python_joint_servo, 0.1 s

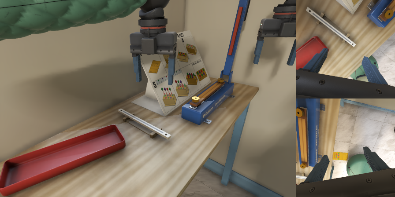R joints 114 49 -105 102 106 -90 77, 774 -258 209, 0 0 -100, -44 -90 0, 82. L joints 102 41 -89 106 101 -96 40, 740 129 198, 0 1 -100, -44 -90 0, 82. Torso joints 454. Camera 304 197 369, 88 -10 -47, -13 -99 -5
right.servo_j([1.998, 0.849, -1.836, 1.784, 1.849, -1.569, 1.348])
right.gripper.move(0.082)
left.servo_j([1.787, 0.710, -1.561, 1.850, 1.763, -1.671, 0.691])
left.gripper.move(0.082)
torso.move(0.454)

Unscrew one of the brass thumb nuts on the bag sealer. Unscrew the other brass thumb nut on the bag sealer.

right.servo_j([1.983, 0.753, -1.858, 1.691, 1.853, -1.537, 1.464])
right.gripper.move(0.077)
left.servo_j([1.779, 0.645, -1.566, 1.817, 1.754, -1.650, 0.589])
left.gripper.move(0.077)
